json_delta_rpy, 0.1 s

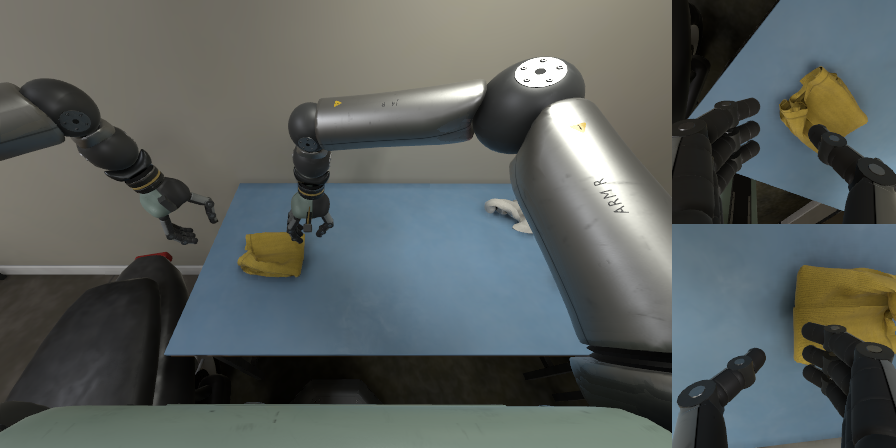R 522 75 122, -1 11 -99, -8 99 11, 34, tips 0 -27 145, 23 25 147, 0 25 146, -23 25 147. L 506 350 165, 5 -23 -97, 64 -74 21, 45, tips 0 32 145, 23 -30 147, 0 -30 147, -23 -30 147. Base. Head 0 49. Camera 133 3 601, 66 0 -75, 0 -100 0

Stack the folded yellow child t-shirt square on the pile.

{"right": {"position": {"x": 0.5, "y": 6.0, "z": -0.8}, "rotation": {"roll": 0.2, "pitch": 0.1, "yaw": -0.8}}, "left": {"position": {"x": -0.5, "y": 0.7, "z": 2.5}, "rotation": {"roll": 1.4, "pitch": 0.8, "yaw": 2.0}}}
